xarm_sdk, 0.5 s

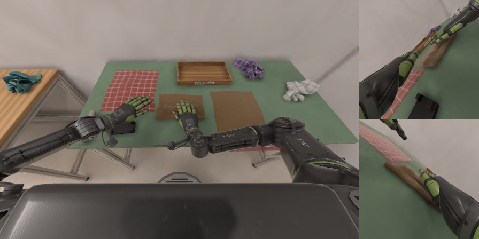R 415 -17 845, 46 10 -88, 86 19 47, 29, tips 56 104 74, 26 142 99, 4 153 102, -18 144 98, -40 123 85. L 415 198 886, 35 -30 -89, -67 58 -46, 30, tips 55 -104 75, 27 -144 97, 4 -154 102, -18 -145 98, -40 -122 85. Base. Head 0 58. Camera 91 3 1388, 53 0 -85, 0 -100 0
right.set_servo_cartesian([415.0, -16.8, 845.1, 151.8, 0.2, 102.4])
right.set_gripper_position(252)
right.move_thumb(55.6, 104.2, 74.1)
right.move_index(26.3, 141.8, 99.2)
right.move_middle(4.1, 153.5, 102.0)
right.move_ring(-17.7, 144.5, 97.8)
right.move_little(-40.1, 122.5, 85.3)
left.set_servo_cartesian([414.6, 197.7, 885.8, -152.5, 0.0, -130.6])
left.set_gripper_position(262)
left.move_thumb(55.4, -103.9, 74.6)
left.move_index(27.1, -143.6, 97.0)
left.move_middle(3.9, -153.5, 101.7)
left.move_ring(-17.9, -144.9, 97.5)
left.move_little(-40.2, -122.4, 84.9)
base.move(0.0, 0.0, 0.0)
head.move(-0.1, 58.0)

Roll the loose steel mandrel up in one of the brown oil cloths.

right.set_servo_cartesian([425.1, -57.7, 846.4, 152.1, 0.0, 114.8])
right.set_gripper_position(248)
right.move_thumb(55.5, 104.2, 74.0)
right.move_index(26.4, 143.7, 96.2)
right.move_middle(4.1, 153.4, 102.0)
right.move_ring(-17.6, 144.5, 97.7)
right.move_little(-39.5, 123.3, 84.8)
left.set_servo_cartesian([424.0, 132.0, 859.0, -152.4, 0.2, -124.0])
left.set_gripper_position(265)
left.move_thumb(55.3, -103.8, 74.9)
left.move_index(27.2, -143.6, 97.0)
left.move_middle(3.9, -152.8, 102.3)
left.move_ring(-18.0, -144.6, 97.8)
left.move_little(-40.3, -122.4, 84.8)
base.move(-0.2, -0.2, 0.0)
head.move(0.0, 58.0)
